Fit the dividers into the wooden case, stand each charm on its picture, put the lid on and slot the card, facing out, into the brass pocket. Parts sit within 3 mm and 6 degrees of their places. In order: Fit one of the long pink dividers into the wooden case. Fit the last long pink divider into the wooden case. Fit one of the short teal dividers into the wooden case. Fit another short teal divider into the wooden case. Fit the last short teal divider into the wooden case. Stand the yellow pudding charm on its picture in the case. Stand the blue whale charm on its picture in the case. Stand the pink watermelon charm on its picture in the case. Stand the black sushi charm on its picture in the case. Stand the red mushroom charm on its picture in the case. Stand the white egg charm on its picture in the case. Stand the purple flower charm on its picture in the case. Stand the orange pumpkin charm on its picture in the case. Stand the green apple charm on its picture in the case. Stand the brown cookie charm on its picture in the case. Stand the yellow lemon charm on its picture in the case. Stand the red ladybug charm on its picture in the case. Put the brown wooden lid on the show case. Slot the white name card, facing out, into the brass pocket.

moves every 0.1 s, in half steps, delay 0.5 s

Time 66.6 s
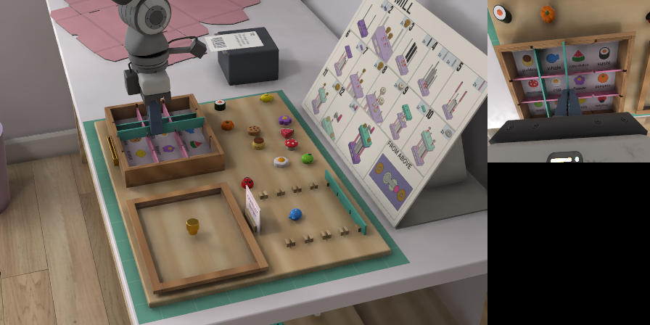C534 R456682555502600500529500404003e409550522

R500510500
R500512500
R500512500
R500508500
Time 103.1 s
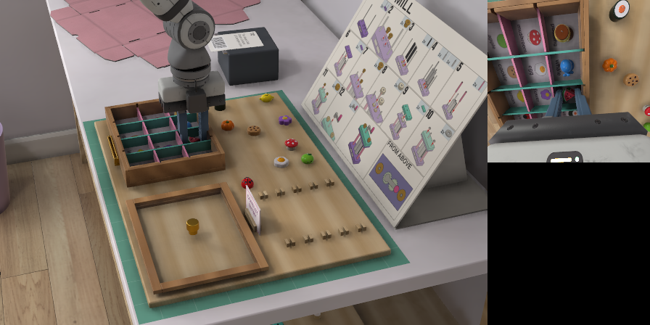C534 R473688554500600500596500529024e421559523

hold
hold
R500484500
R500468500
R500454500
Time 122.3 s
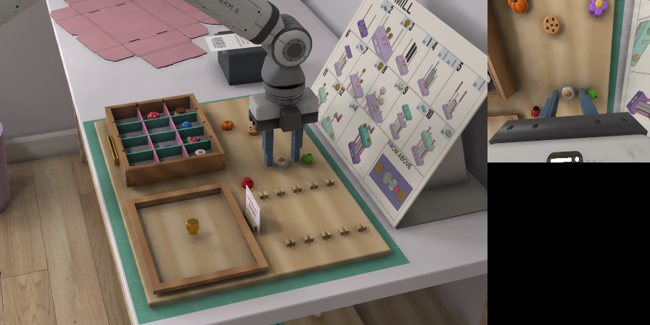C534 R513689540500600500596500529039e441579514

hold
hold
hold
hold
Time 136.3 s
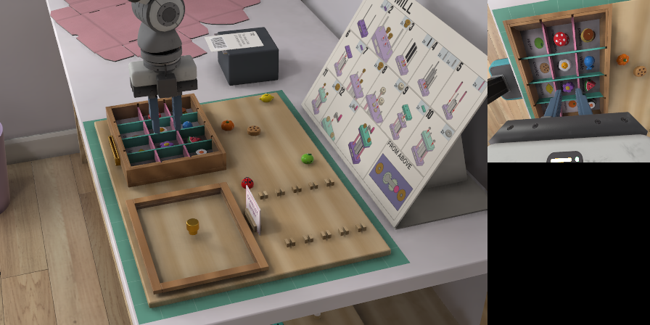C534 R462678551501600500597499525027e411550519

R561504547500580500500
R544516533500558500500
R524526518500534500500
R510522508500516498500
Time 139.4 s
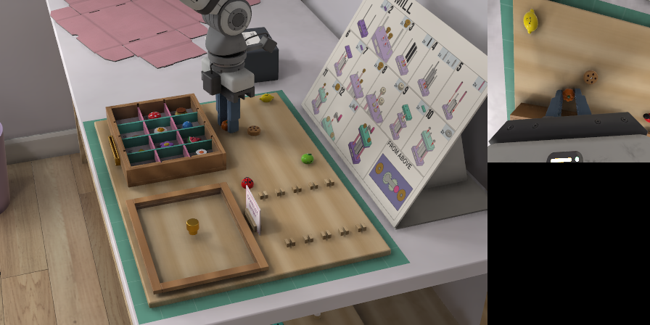C534 R489690571500600500556500417024e429573531

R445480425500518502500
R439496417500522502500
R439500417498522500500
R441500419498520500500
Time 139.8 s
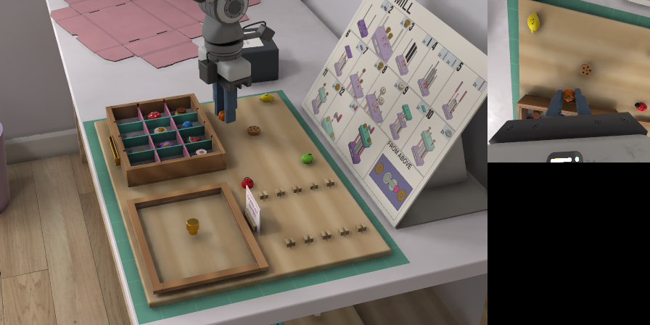C534 R487681569500600500554500416024e426568529

R447500427500518500500
R463502448500514502500
R478504472500508502500
R490508490
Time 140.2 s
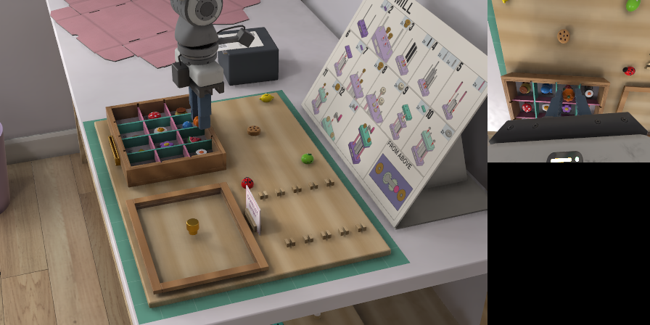C534 R475677552500600501541500409024e418556520

R498510496
R500510498498500500500
R500508500
hold
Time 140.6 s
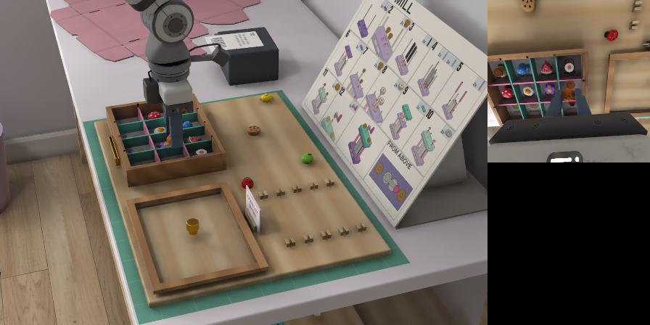C534 R466678539500600500530500405024e412549512

hold
R500500500
hold
hold
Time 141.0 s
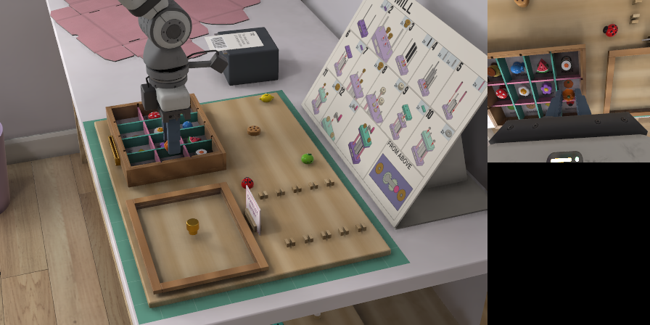C534 R465680538500600500529500404024e413549512

hold
R500514500
R500528500
R502532500
R500526500
R500516500
R500510500
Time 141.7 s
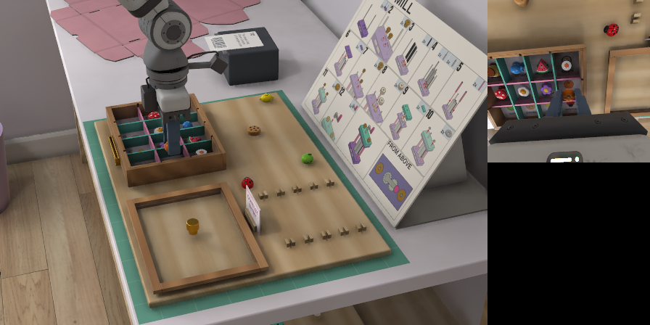C534 R465680538500600500529500404024e413549513

hold
hold
hold
R498498500500500500510
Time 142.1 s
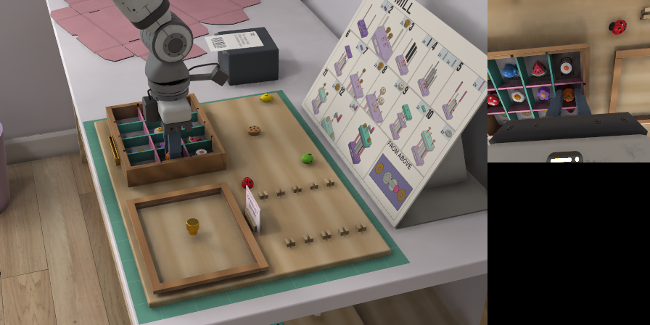C534 R465686538500600500529500404024e417552514

R498500500500500500503
R500500500
hold
hold
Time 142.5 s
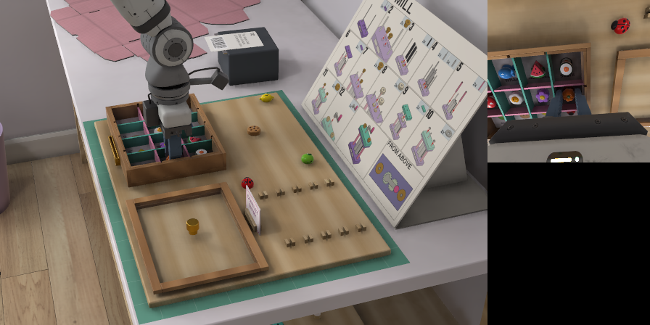C534 R465688538500600500529500404024e418553515

hold
hold
hold
hold
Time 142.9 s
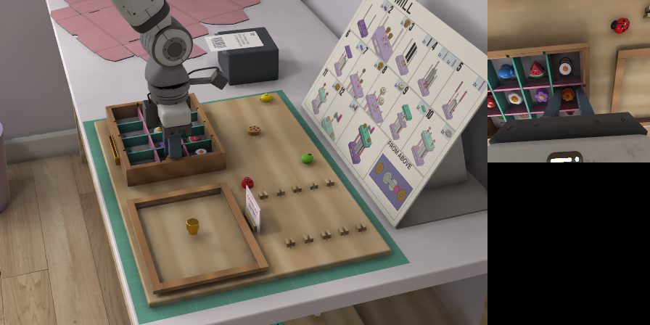C534 R465687538500600500529500404027e418553515

R500484500
R500466500
R500454500
R506454500
R526472500
R550490503500500500508
R582500505500502500500
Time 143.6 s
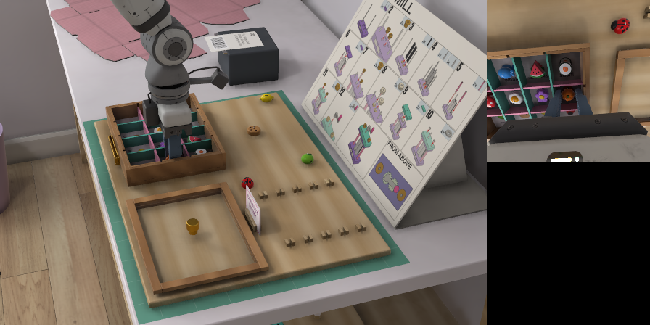C534 R465686538500600500529500404027e417552514

R606500505
R618502506500502500500
R622502506
R622500508500502498500
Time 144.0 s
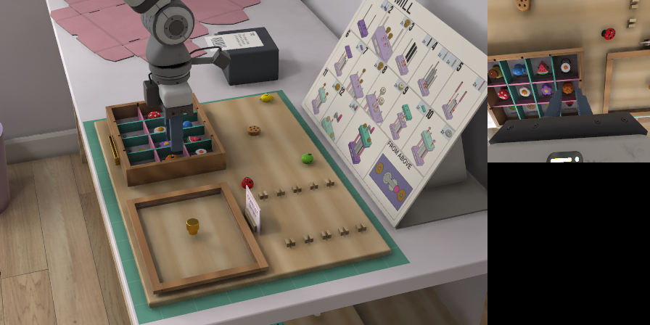C534 R467678538500600500529500404027e413549512

R620500508502504498500
R614502505
R604504505500502500500
R574514505
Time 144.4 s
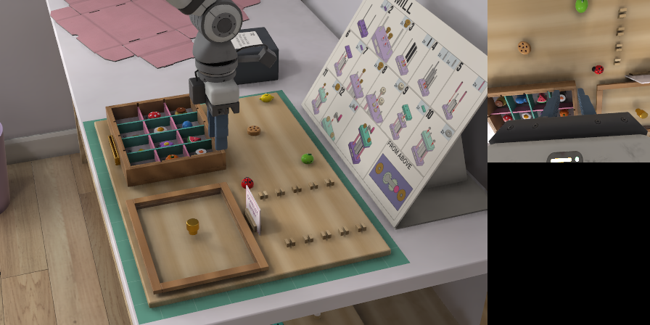C534 R488678539500600500528500404035e424558513

R542524503
R518522502
R506512500
R500506500
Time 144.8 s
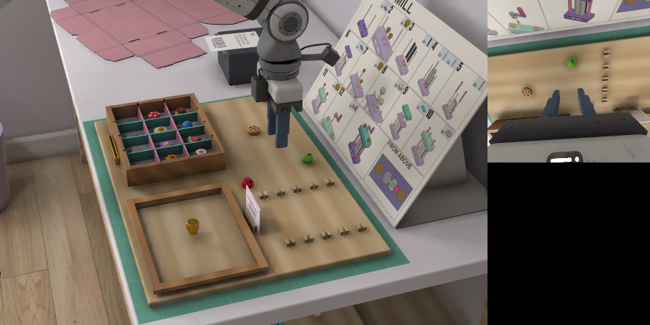C534 R514678541499600500526500404035e438575514

hold
hold
hold
hold
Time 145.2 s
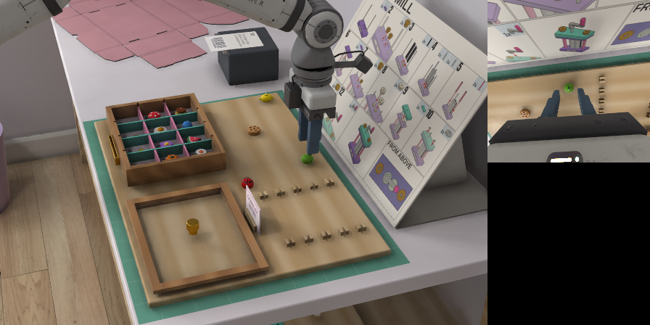C534 R525682542499600500526500403035e445587514

hold
R498512500500506500500
R496524500500508500500
R496528500500506500500
R500522500
R500514500
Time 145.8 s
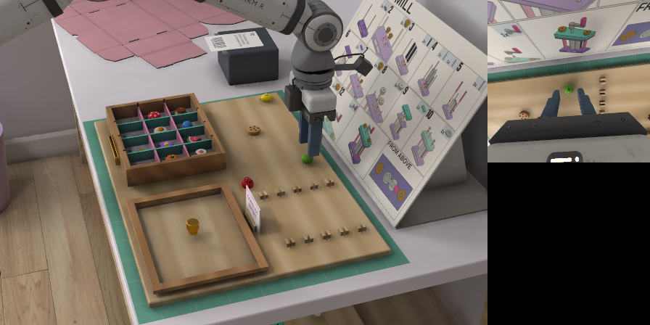C534 R525683542500600500526500403035e445587514

R500508500
hold
hold
R500500500500500500482
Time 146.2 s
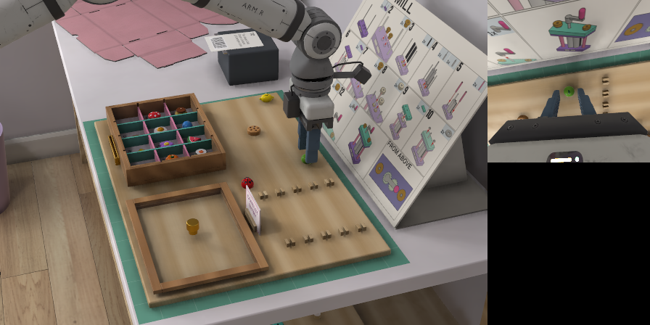C534 R525687542500600500522500402035e446589515

hold
hold
R500500500
hold
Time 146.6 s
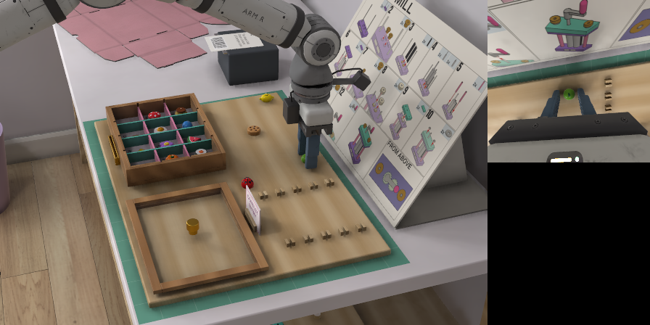C534 R525689542500600500521500402035e446590515

hold
hold
hold
R498484500
R494466502500502498500
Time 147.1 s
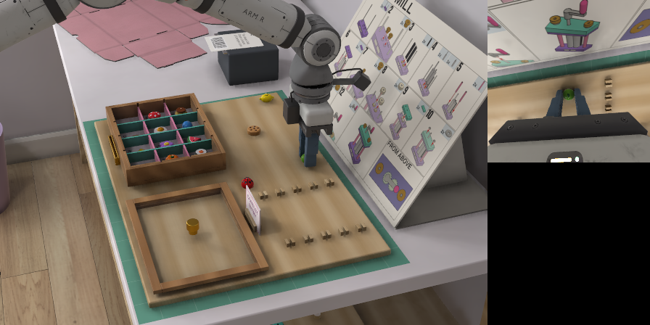C534 R525689542500600500521500402022e446590515

R476446508500512498500
R450438517500524500500
R422454529500540502500
R398480537500552502500
R385496541498558500500
R381498543498560500500
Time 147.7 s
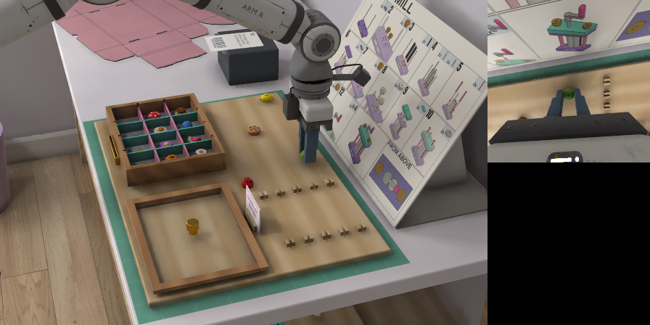C534 R525686542500600500521500402022e445587515

R381500542500562502500
R383500543500562502500
R383498543500562500500
R381498542500562500500
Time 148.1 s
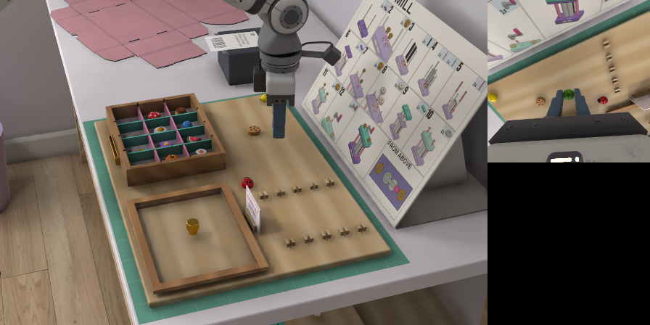C534 R509677547500600500493500400022e435572517

R381498540500560500500
R385500541500560502500
R391500541500558502500
R402500537500552500500
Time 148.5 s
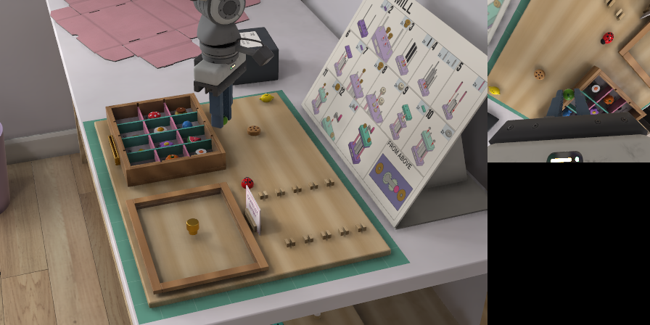C534 R483677557500600500450500413022e421559521

R430506525500538500500
R460510513500522502500
R484512506500510502500
R496510502
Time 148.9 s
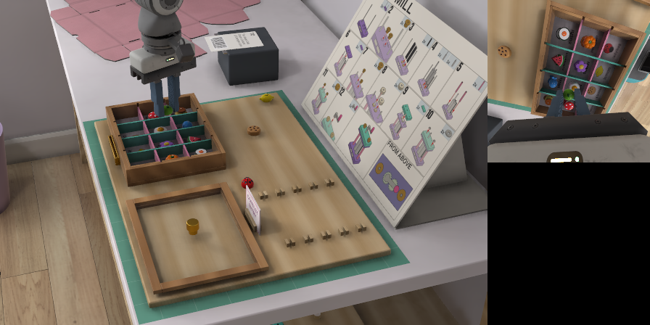C534 R458677565500600500417500444022e408551526

R498506500
R500504500
hold
hold
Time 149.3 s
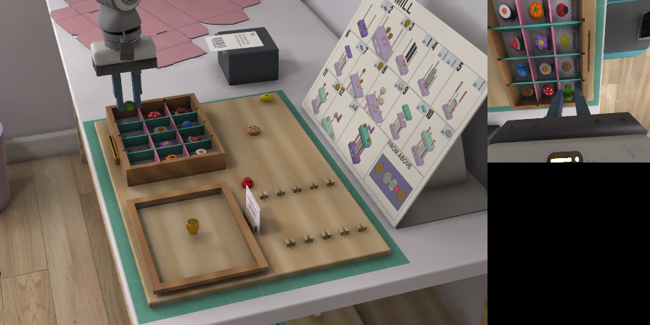C534 R442678571500600500405500470022e401548529

hold
R500514500
R498528502
R498534504
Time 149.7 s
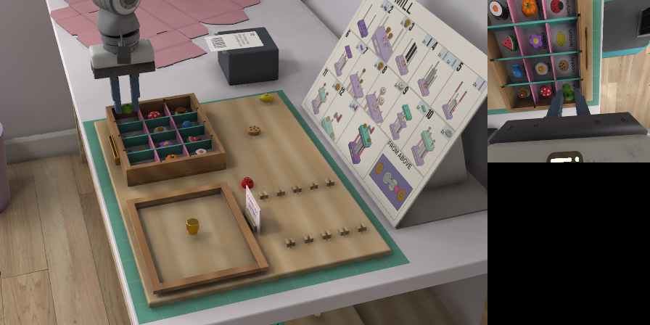C534 R441680571500600500404500471022e401549530

R498528502
R500518500
R500510498
hold
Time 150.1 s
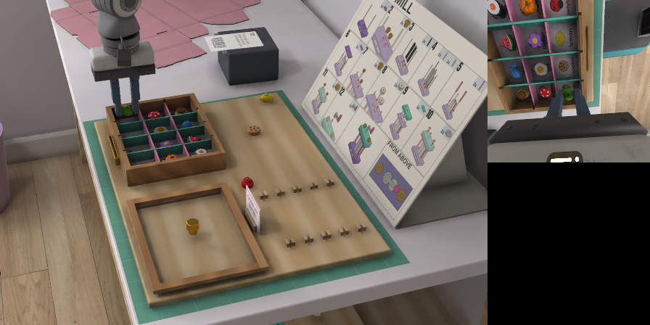C534 R441682571500600500404500471022e402550530

hold
R500502500500498500510
R500502500500498500504
R500502500500500500500
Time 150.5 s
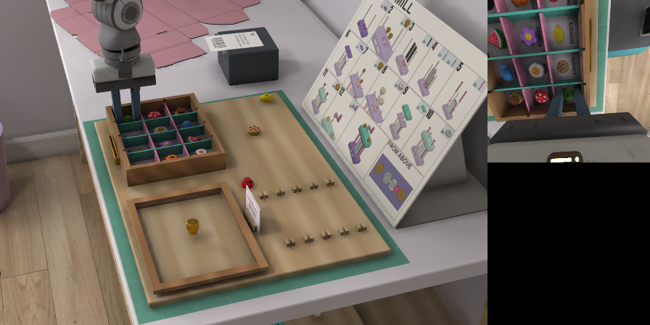C534 R441687572500600500404500471022e404553533

R500500500
hold
hold
hold
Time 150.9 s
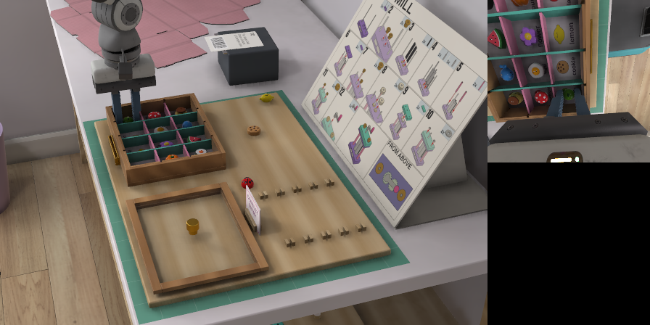C534 R441688572500600500404500470022e404553533

hold
R500484500
R500466500
R500454500
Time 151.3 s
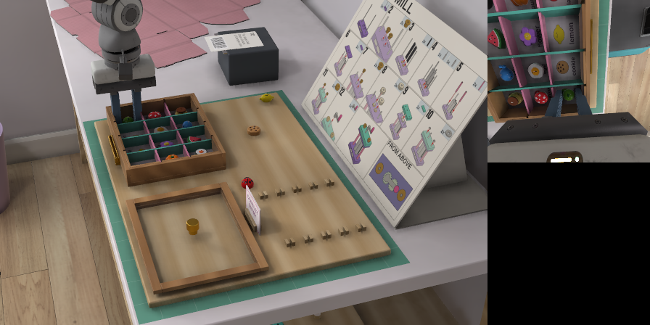C534 R441688572500600500404500471026e404553533

R506454500500496500500
R526472496500484500500
R550490495500468500513
R582500493500448500500
R606500491500432500500
